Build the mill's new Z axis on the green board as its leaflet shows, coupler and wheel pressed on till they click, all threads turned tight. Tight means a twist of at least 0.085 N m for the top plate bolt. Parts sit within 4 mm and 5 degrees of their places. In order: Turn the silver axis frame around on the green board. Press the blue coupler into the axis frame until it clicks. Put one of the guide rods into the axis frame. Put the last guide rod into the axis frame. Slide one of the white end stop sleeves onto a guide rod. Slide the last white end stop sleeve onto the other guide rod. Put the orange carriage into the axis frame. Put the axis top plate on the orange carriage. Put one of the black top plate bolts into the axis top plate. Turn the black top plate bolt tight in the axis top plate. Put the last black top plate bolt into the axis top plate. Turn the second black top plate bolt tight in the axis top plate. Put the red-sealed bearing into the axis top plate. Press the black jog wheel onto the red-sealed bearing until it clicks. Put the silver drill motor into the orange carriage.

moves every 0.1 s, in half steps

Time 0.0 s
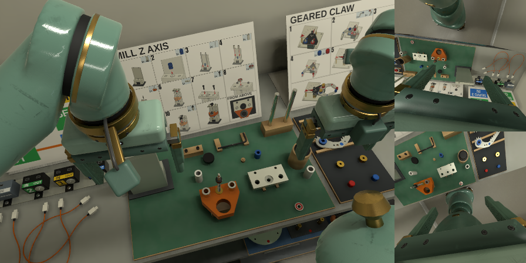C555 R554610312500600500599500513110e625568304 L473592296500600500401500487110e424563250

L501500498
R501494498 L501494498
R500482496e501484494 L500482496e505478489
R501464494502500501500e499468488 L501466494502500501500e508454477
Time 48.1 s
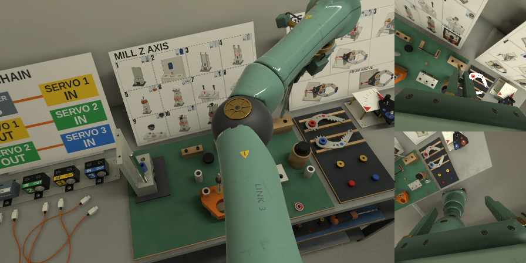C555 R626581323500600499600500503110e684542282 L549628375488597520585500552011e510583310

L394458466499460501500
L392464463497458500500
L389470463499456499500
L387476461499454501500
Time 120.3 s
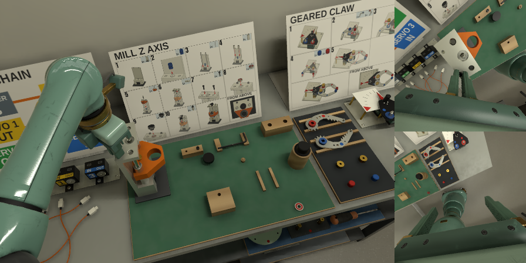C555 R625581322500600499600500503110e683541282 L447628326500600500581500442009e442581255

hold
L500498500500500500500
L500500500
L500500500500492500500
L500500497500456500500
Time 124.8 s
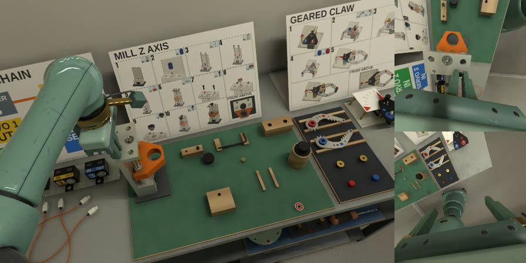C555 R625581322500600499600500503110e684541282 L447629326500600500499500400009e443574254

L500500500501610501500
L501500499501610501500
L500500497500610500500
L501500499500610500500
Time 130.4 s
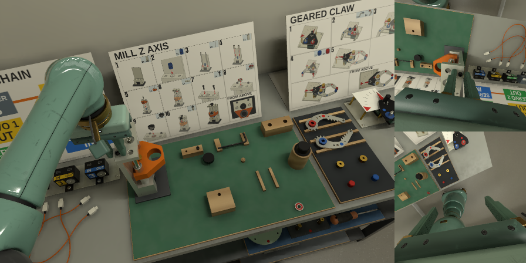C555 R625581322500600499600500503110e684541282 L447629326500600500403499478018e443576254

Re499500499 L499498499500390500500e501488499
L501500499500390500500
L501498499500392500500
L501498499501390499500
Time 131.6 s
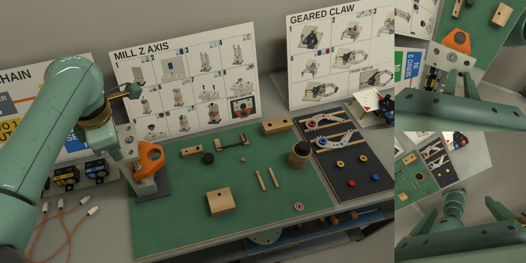C555 R625581322500600499600500503110e683541282 L447629326500600500537500407018e443572255

L500500497500500500482
hold
hold
hold
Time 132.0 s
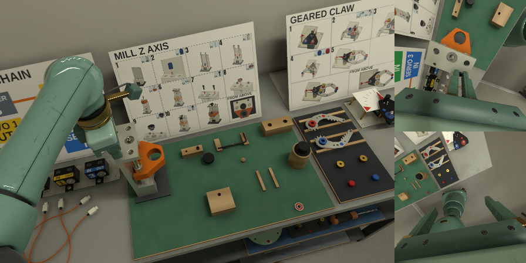C555 R625581322500600499600500503110e683541282 L447629326500600500537500407008e443572254

L500498500500508500500
L500498500500544500500
L500498500500582500500
L500498500500602500500
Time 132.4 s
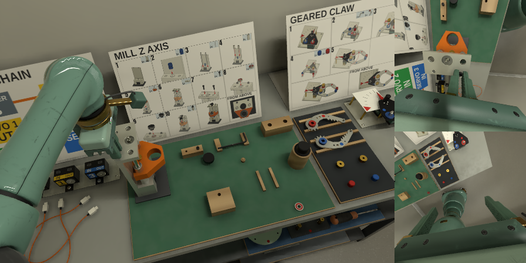C555 R625581322500600499600500503110e683541282 L447629326500600500498500400008e443573254

L501498499500606500500
L501498499500606500500
L501498499500608500500
L501498499500608500500e501502499
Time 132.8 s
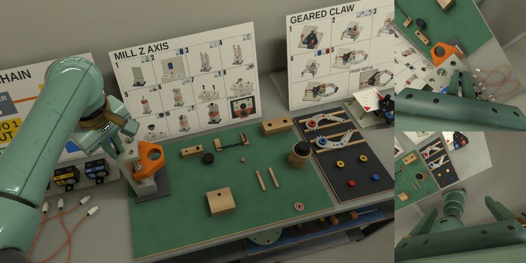C555 R625581322500600499600500503110e683541282 L447629326500600500429500430008e443575254

Re501508504 L501498499500608500500
L501498499500608500500
L501498499500608500500
L500498497500608500500
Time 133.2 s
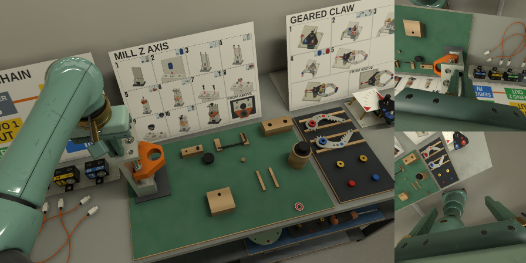C555 R625581323500600499600500503110e684542282 L447629326500600500400500500008e443576254

L500498497500608500500e499500501
L500498497500608500500
L501498499500606500500
L500498497500608500500
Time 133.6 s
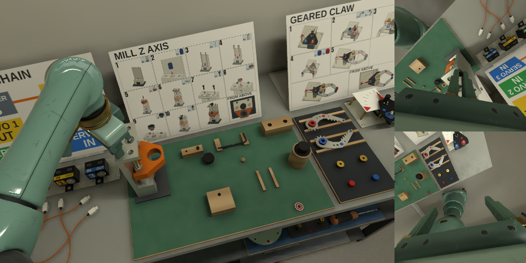C555 R625581322500600499600500503110e684542282 L447629326500600500422500563008e443577254

L499498499500606500500
L499498499500606500500
L500498500501608501500
L500498500501608501500e499500501
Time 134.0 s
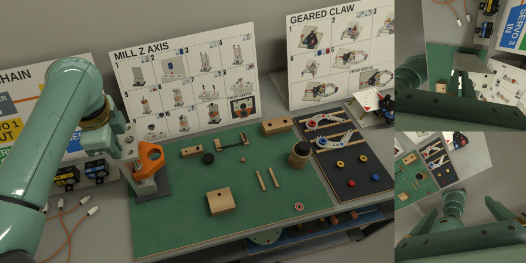C555 R625581322500600499600500503110e684542282 L447629326500600500499500600009e443578255

L500498500500606500500
L501498499500608500500
L501498499500608500500
L501498499501608501500
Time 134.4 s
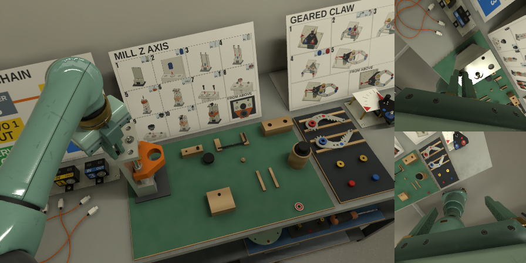C555 R625581322500600499600500503110e684542282 L447629326500600499569501572009e443579255

L500498500500608500500
L500498500500608500500e499498496
L500500500501604499500
L501500499501580499500
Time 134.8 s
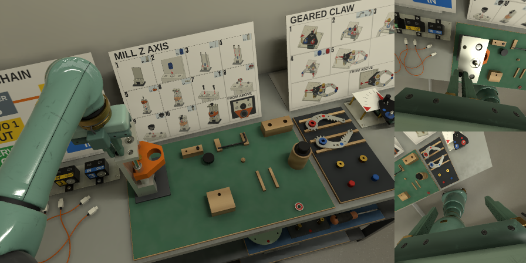C555 R625581322500600499600500503110e684542282 L447629326500600500600500507009e442579255

L500500497500552500500
L501500499500528500500
hold
hold
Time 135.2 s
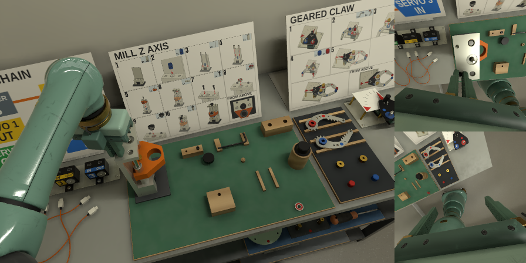C555 R625581322500600499600500503110e684542282 L447629326500600500599500489009e442580255

L501500499500542500500
L501500499500580500500
L500500500500578500500
L500500500500552500500
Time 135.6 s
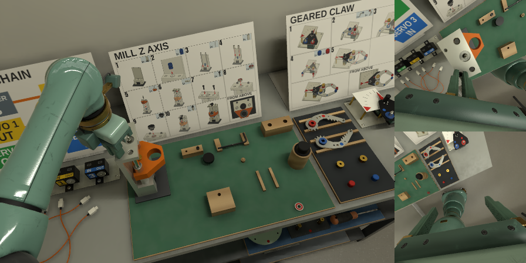C555 R625581322500600499600500503110e684542282 L447629326500600500585500447009e442581255

L501498499500526500500
hold
hold
hold
L501498499500500500510
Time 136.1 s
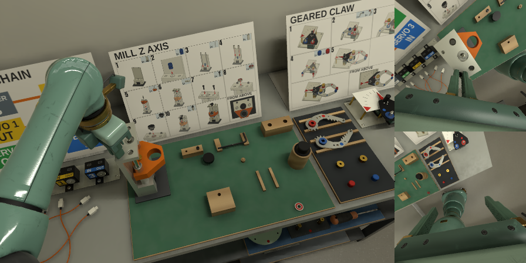C555 R625581323500600499600500503110e684542282 L447629326500600500581500441008e442581255

hold
hold
hold
L500494500
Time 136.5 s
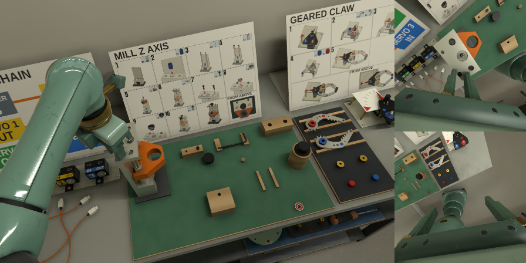C555 R625581322500600499600500503110e684542282 L447628326500600500581500441018e442581255

L500482500
L503460500500496500500
L506438503500492500500
L518440513500482500506
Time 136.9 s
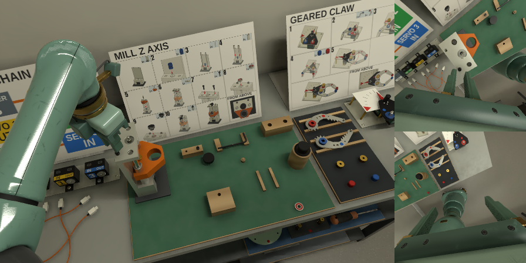C555 R625581322500600499600500503110e684542282 L448619327500600500583500445018e443579256

L536462526500468500500
L552492539500454500500e516480543
L563522548499442499500
L567542549500434500500
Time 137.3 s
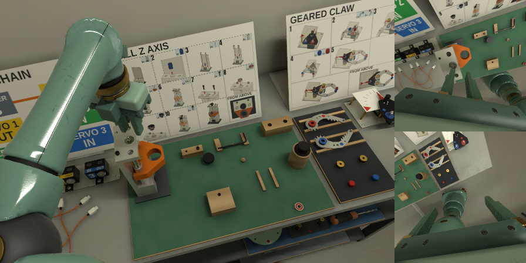C555 R625581322500600499600500503110e684542282 L459619335500600499597500477024e446575264

L567556549500432500500
L566566548500430500500
L563570545500430500500
L559574543500432500500
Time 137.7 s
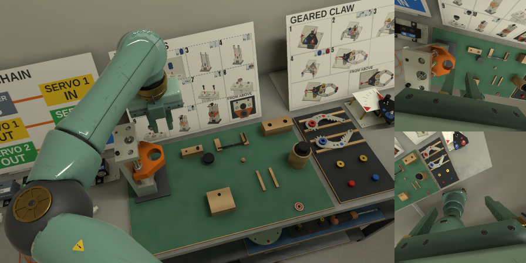C555 R625581322501600499600499503110e684542282 L473633345500600499596501528024e452577275

L556576540500432500500e533514546
L553578538501430501500
L550580538503430500500
L546584533501436499500
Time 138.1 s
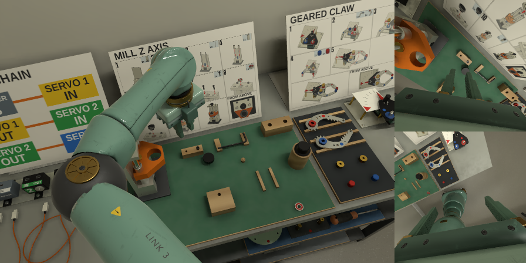C555 R625581322500600499600500503110e684542282 L484650353500600499571501570024e460581285

L538584527501446499500
L528570520501462501500
L515550510501480501500
L506528503
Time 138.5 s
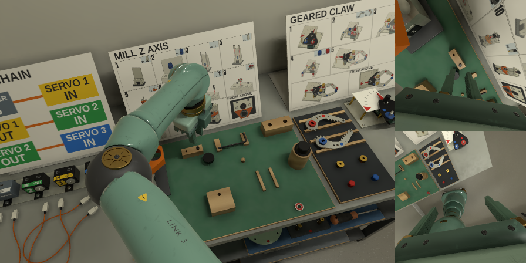C555 R625581323500600499600500503110e683542282 L489663357500600498553501585024e467588292

L500512500
hold
hold
hold
L500508497
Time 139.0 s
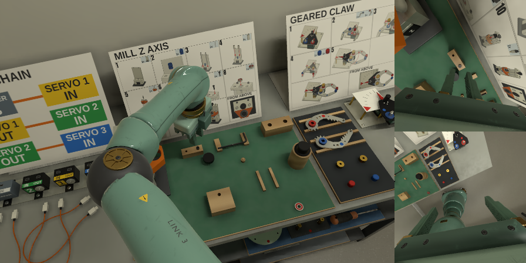C555 R625581322500600499600500503110e684542282 L489664357500600499553501585024e467589292

L499518496501500499500
L500534497
L500544497e508516506
L501542499
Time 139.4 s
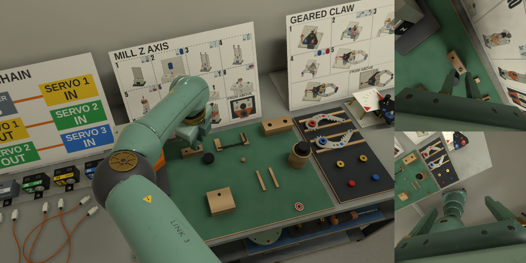C555 R625581322500600499600500503110e684542282 L489672357501600499553500585024e468592292

L500530500
L501522499
L500516497
L500508500
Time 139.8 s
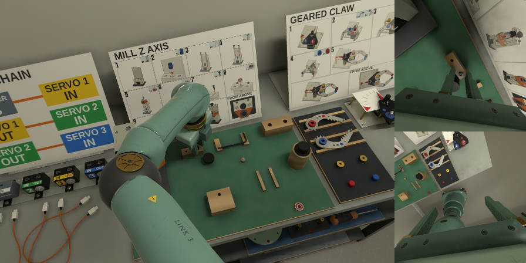C555 R625581322500600499600500503110e684542282 L489676356501600499553500585024e469594292

L500502500
hold
L500500497501500501476
hold
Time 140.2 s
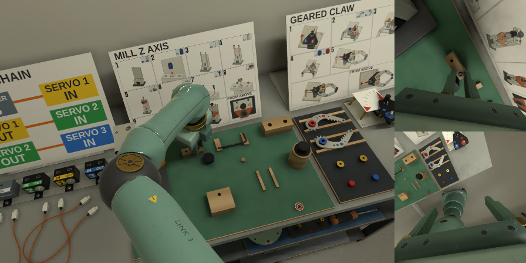C555 R625581322500600499600500503110e684542282 L489676356500600500553500585008e469594292

L500498500
hold
hold
hold
L499486499
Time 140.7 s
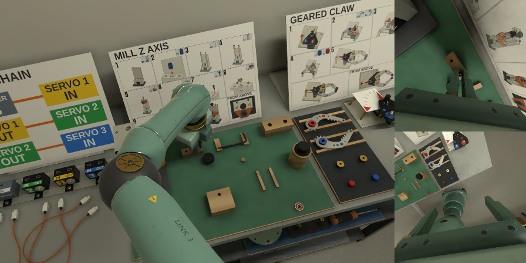C555 R625581322500600499600500503110e684542282 L489676357500600500553500585009e469594292

L499470499
L499452499500496500500
L499440499499490499500
L499438499499474499500
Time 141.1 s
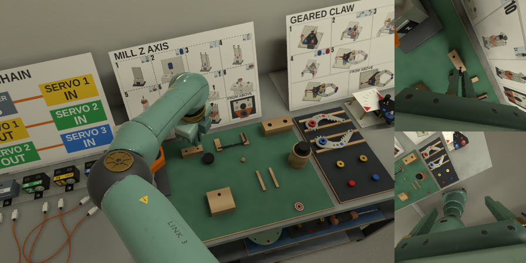C555 R625581322500600499600500503110e684542282 L488666357501600500548500588009e467590291

L496444499500460500500
L493450496499452501500
L492456497497450500500
L490458496499448499500e493470493
